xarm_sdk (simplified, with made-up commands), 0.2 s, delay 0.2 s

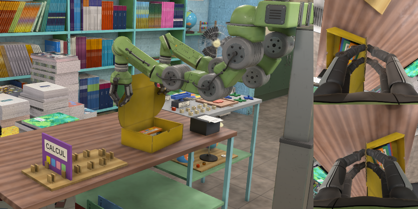R 644 -174 211, 5 6 -100, -92 40 -2, 0, tips 18 -6 146, 18 7 146, -18 8 146, -18 -5 146. L 658 138 211, 4 -7 -100, 95 32 2, 0, tips 18 7 146, 18 -6 146, -18 -8 146, -18 5 146. Base. Camera -445 1568 675, 52 -82 -25, -84 -55 4
right.set_servo_cartesian([644.2, -174.2, 210.9, -178.6, 4.3, -113.2])
right.set_gripper_position(0)
right.move_thumb(18.4, -5.8, 146.2)
right.move_index(18.4, 7.3, 145.8)
right.move_middle(-18.4, 7.8, 145.9)
right.move_ring(-18.4, -5.3, 146.1)
left.set_servo_cartesian([658.4, 138.3, 210.7, 178.8, 4.4, 108.6])
left.set_gripper_position(0)
left.move_thumb(18.4, 7.0, 146.1)
left.move_index(18.4, -6.1, 145.7)
left.move_middle(-18.4, -8.0, 145.9)
left.move_ring(-18.4, 5.2, 145.7)
base.move(0.0, 0.0, 0.0)

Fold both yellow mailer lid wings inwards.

right.set_servo_cartesian([628.9, -166.3, 209.7, -177.5, 6.0, -130.8])
right.move_thumb(18.4, 9.6, 138.1)
right.move_index(18.4, -15.4, 132.7)
right.move_middle(-18.4, -15.0, 133.5)
right.move_ring(-18.4, 17.1, 133.2)
left.set_servo_cartesian([642.6, 132.8, 210.1, 177.5, 6.2, 125.7])
left.set_gripper_position(3)
left.move_thumb(18.4, -9.2, 137.6)
left.move_index(18.4, 16.1, 132.7)
left.move_middle(-18.4, 15.3, 133.6)
left.move_ring(-18.4, -16.4, 133.7)
base.move(0.0, 0.1, 0.0)
